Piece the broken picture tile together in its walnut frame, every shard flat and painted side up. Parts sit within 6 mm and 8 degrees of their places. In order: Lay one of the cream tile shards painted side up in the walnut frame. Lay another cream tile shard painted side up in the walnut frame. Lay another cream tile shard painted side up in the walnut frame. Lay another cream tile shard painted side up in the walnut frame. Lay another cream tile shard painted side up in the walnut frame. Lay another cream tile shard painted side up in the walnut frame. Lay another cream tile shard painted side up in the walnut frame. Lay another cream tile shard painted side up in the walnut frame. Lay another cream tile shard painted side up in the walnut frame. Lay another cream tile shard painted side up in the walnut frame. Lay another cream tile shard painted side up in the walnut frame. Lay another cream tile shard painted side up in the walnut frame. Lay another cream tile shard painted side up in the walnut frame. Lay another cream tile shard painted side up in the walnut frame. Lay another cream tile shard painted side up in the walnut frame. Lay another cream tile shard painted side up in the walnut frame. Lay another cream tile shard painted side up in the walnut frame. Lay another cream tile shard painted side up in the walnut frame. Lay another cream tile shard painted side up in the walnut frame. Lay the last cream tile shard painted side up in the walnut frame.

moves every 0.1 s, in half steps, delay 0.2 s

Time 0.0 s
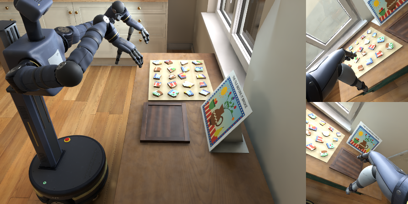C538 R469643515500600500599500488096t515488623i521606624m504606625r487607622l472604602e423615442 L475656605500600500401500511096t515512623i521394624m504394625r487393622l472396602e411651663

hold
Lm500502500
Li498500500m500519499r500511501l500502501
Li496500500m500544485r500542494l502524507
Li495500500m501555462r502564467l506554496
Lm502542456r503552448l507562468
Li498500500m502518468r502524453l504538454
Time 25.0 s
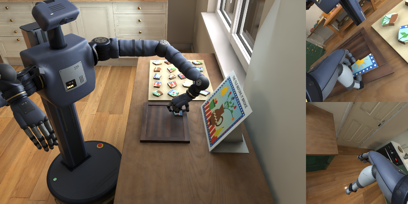C538 R408644394500600500576500435096t515488623i521606624m504606625r487607622l472604602e321635395 L532717508499600498600501505028t516482607i516423608m506455562r490458556l478459551e512649565

Lt500501500m500501507r500501506l501501505
L500498500m500500505
L500484500r500499503l500500503
L499468501500498500500r500500502
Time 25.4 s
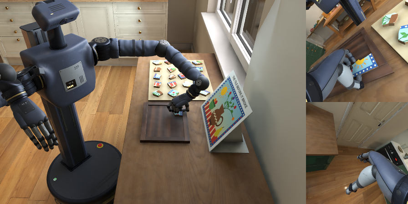C538 R408644394500600500576500435096t515488623i521606624m504606625r487607622l472604602e321635395 L532717508499600498600501505028t516483607i516423608m506457571r490460562l479461556e512649565

L504460511500492500500m500500501r500500502l500500502
L510462525500482500500t499502502i499497502
L517466544500468500500t499504503i499496503r500500501
L525468562500456500500i499497503
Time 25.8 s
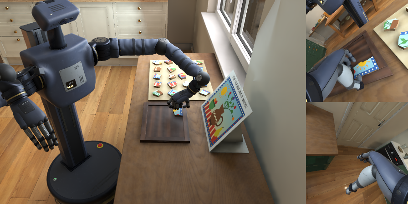C538 R408644394500600500576500435096t515488623i521606624m504606625r487607622l472604602e321635395 L533710510499600498600501509028t516483607i516423608m506457574r490460565l479461559e512647567

L533472580500442500500
L537480597500430500500e465488600
L541490608500422500500e455490602
L542496612500420500500
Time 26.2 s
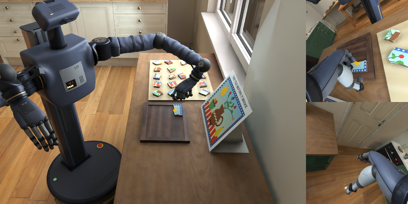C538 R408644394500600500576500435096t515488623i521606624m504606625r487607622l472604602e321635395 L539704524500600498590501545034t515487610i515419611m506457574r490460566l478461559e508645582

L545500615501418501500
L545500615501418501500
L547500613501418499500
L544500614501416499500
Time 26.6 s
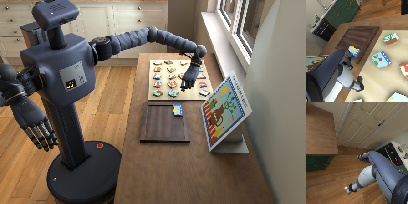C538 R408644394500600500576500435096t515488623i521606624m504606625r487607622l472604602e321635395 L548703549500600499548501588034t515487610i515419611m506457574r490460566l478461559e497644603

L544500614501416499500
L545500615501418499500
L547500613500418500500
L547500613500418500500e464502529
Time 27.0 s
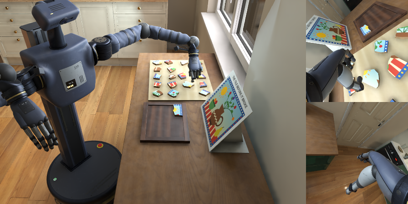C538 R408644394500600500576500435096t515488623i521606624m504606625r487607622l472604602e321635395 L558703574500600500487500599034t515487610i515419611m506457574r490460566l479461559e485644616

Re499496501 L547504613501418499500e469502523
L545508612503418500500e480500514
L542514607501422499500e489496506
L540522600501428499500e499498501
